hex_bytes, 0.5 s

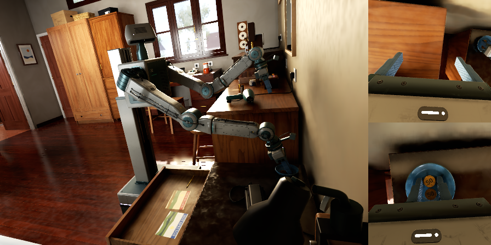R 394 579 909, 40 91 -13, -32 0 -95, 29. L 444 267 1252, 27 96 -10, -33 0 -94, 110. Camera 678, -5 30 95, 99 16 0

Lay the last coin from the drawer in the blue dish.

93080956C800800800BC3800800800800800800000
